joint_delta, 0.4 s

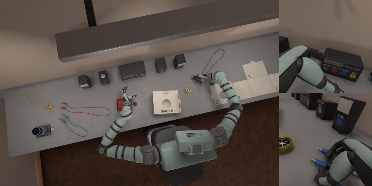R joints 39 61 -29 72 133 -75 -7, 526 -322 9, -29 44 -85, 83 56 0, 15, tips 14 20 91, 14 59 91, 5 36 62. L joints 29 76 -12 131 61 -68 132, 524 253 215, 45 -64 -62, -82 -57 0, 81, tips 13 10 103, 18 -89 104, 3 -89 105. Torso joints 204. Base. Camera 254 257 1510, 19 -5 -98, -23 -97 0

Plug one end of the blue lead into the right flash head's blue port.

R497486501483502497481501t500500500i500500500m499500500 L501500499499500500500500 B500500500
